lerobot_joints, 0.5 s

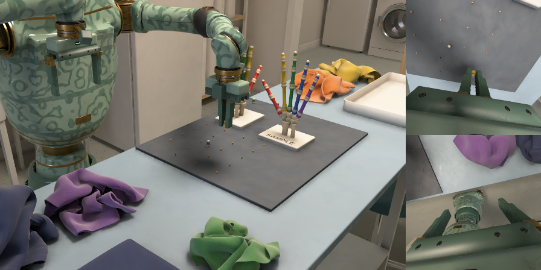R joints 125 44 -88 126 -105 115 -135, 381 -156 1040, 0 0 -100, 0 -100 0, 110. L joints 104 21 -93 66 -121 106 -77, 625 132 920, 2 -3 -100, 100 0 2, 11. Torso joints 242. Base. Camera 1268 -737 1391, -58 70 -43, 76 65 2
{"right_j1.pos": 125.0, "right_j2.pos": 44.0, "right_j3.pos": -88.5, "right_j4.pos": 126.2, "right_j5.pos": -104.7, "right_j6.pos": 115.4, "right_j7.pos": -135.2, "right_grip.pos": 100, "left_j1.pos": 104.4, "left_j2.pos": 20.5, "left_j3.pos": -92.6, "left_j4.pos": 66.3, "left_j5.pos": -120.6, "left_j6.pos": 105.5, "left_j7.pos": -77.4, "left_grip.pos": 10, "t1.pos": 242.1, "forward.pos": 0.0, "left.pos": 0.0, "turn_left.pos": 0.0}

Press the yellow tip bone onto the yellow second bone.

{"right_j1.pos": 125.1, "right_j2.pos": 44.0, "right_j3.pos": -88.5, "right_j4.pos": 126.2, "right_j5.pos": -104.7, "right_j6.pos": 115.5, "right_j7.pos": -135.2, "right_grip.pos": 100, "left_j1.pos": 115.3, "left_j2.pos": 34.6, "left_j3.pos": -91.8, "left_j4.pos": 77.3, "left_j5.pos": -117.7, "left_j6.pos": 116.4, "left_j7.pos": -85.3, "left_grip.pos": 0, "t1.pos": 241.6, "forward.pos": 0.0, "left.pos": -0.2, "turn_left.pos": 0.0}
